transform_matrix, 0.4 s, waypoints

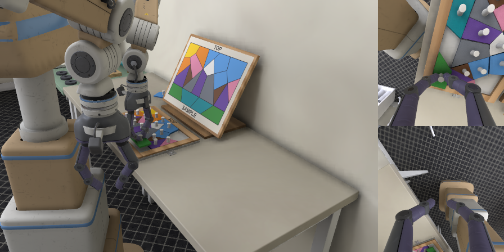R 237 -343 155, 0 0 -100, -100 0 0, 23, tips 0 -20 146, 0 20 146. L 267 32 51, 0 0 -100, 67 74 0, 5, tips 0 11 146, 0 -10 147. Base. Camera 343 -848 528, 7 89 -45, 100 -7 2
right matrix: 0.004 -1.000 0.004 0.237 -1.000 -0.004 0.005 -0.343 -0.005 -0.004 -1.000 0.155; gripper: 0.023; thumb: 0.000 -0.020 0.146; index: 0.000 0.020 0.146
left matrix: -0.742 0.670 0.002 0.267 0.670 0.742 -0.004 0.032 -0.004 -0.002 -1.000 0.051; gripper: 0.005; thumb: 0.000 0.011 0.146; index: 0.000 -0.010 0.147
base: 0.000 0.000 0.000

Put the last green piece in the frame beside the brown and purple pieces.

right matrix: 0.004 -1.000 0.004 0.237 -1.000 -0.004 0.003 -0.343 -0.003 -0.004 -1.000 0.155
left matrix: -0.742 0.670 0.001 0.267 0.670 0.742 -0.004 0.032 -0.003 -0.002 -1.000 0.046; gripper: 0.000; thumb: 0.000 0.007 0.144; index: 0.000 -0.004 0.145
